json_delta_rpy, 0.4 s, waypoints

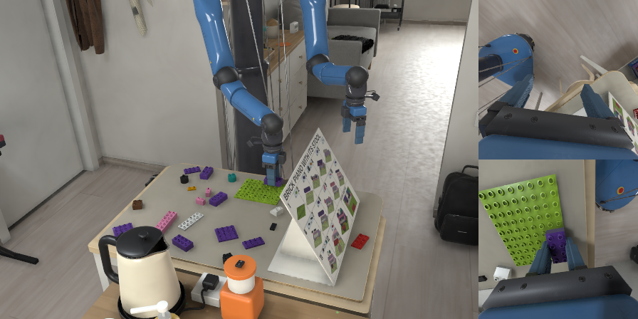R 499 -103 40, 0 0 -100, -79 61 0, 30. L 482 216 156, 1 0 -100, 100 -5 1, 94. Base. Camera 1867 -563 938, -85 21 -49, 27 96 -6

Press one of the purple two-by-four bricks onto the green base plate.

{"right": {"position": {"x": 0.1, "y": 0.1, "z": -16.1}, "rotation": {"roll": 0.0, "pitch": -0.1, "yaw": 0.0}, "grip": 0.00}, "left": {"position": {"x": 0.0, "y": -0.1, "z": 0.0}}, "base": {"forward": 0.0, "left": 0.1, "turn_left": 0.0}}
